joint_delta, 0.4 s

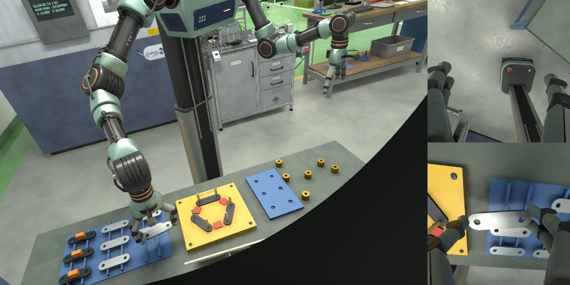R joints -5 50 68 53 -71 94, 356 -600 72, 0 -1 -100, -36 -93 1, 81, tips 0 -51 146, 12 48 147, -12 47 147. L joints 18 4 97 5 -115 91, 497 259 210, 0 0 -100, 0 -100 0, 126, tips 0 75 145, 12 -74 147, -12 -74 147. Torso joints 945. Base. Camera 843 -761 680, -61 54 -58, 73 67 -14

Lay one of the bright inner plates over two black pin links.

R438473688445447300485t500512500i500492500m500490500 L500500500499500500500 B500500500
